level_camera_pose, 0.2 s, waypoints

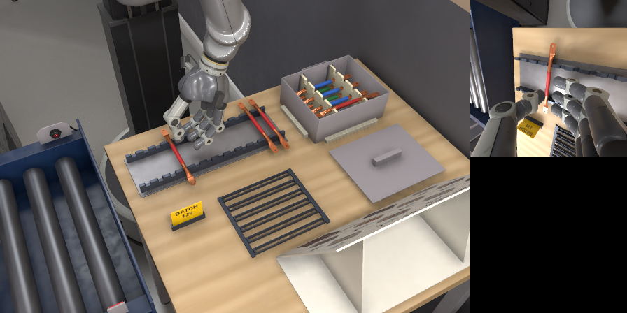R -119 790 763, -36 91 -21, 78 42 46, 12, tips 0 -19 176, 30 17 178, 0 17 178, -30 17 178. Base. Camera 1714, -1 75 66, 100 1 0
R470698441464591479578542546012t500500500i500500500m500500500r500500500 B500500500

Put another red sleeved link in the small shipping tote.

R467702439463591481581542541012i500499500m500499500r500499500 B501500500
